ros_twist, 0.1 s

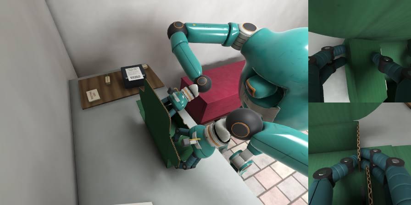R 599 -101 34, 85 -5 -52, -6 -100 0, 0, tips 0 -7 145, 12 6 146, -12 7 147. L 612 93 68, 46 -35 -82, -18 -94 30, 42, tips 0 29 144, 12 -30 146, -12 -30 146. Base. Camera 768 291 530, -27 -66 -70, -92 38 0

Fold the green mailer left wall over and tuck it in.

right_twist: {linear: {x: 0.000, y: 0.000, z: 0.000}, angular: {x: 0.00, y: 0.00, z: 0.00}}
right_gripper: {position: 0.000}
right_thumb: {thumb_x: 0.000, thumb_y: 0.000, thumb_z: 0.000}
right_index: {index_x: 0.000, index_y: 0.000, index_z: 0.000}
right_middle: {middle_x: 0.000, middle_y: 0.000, middle_z: 0.000}
left_twist: {linear: {x: 0.004, y: 0.005, z: -0.035}, angular: {x: 0.41, y: -0.26, z: 0.24}}
left_gripper: {position: 0.035}
left_thumb: {thumb_x: 0.000, thumb_y: 0.000, thumb_z: 0.000}
left_index: {index_x: 0.000, index_y: 0.011, index_z: 0.001}
left_middle: {middle_x: 0.000, middle_y: 0.010, middle_z: 0.001}
cmd_vel: {linear: {x: 0.000, y: 0.000}, angular: {z: 0.00}}
